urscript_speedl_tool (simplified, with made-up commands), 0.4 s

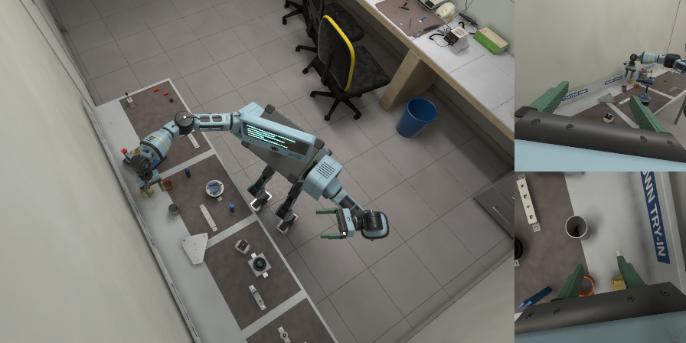R -456 1552 667, 17 94 -29, -86 0 -51, 60. L 314 1240 408, -100 7 -3, 0 33 94, 110. Base. Camera 2513, 4 89 46, 100 -4 0

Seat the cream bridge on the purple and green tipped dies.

right: speedl(in_tool([0.000, 0.000, 0.000, 0.00, 0.00, 0.00]), a=5)
right: rq_move(116)
left: speedl(in_tool([0.000, 0.000, 0.000, 0.00, 0.00, 0.00]), a=5)
left: rq_move(0)
set_base([0.003, -0.079, 0.049])
